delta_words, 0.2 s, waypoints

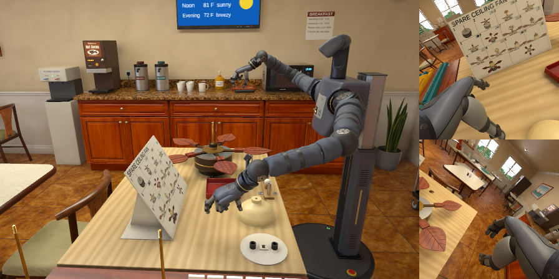R 182 259 1845, -17 98 1, -98 -17 7, 44, tips 15 17 124, 24 76 126, 6 77 126, -10 41 66, -22 39 60. L 47 580 929, -1 96 27, 100 1 2, 96, tips 15 12 123, 23 -105 124, 6 -106 125, -10 -40 66, -22 -39 59. Base. Camera 1437, 0 32 95, 100 1 0

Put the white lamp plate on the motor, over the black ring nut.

R right 0t501500500i500499500m500499500r500500499l500500500 L right 46 down 9 near 38 tipaway 2 cw 1 tipright 1t500500500i500500500m500501500r500500500l500500500 B500500500
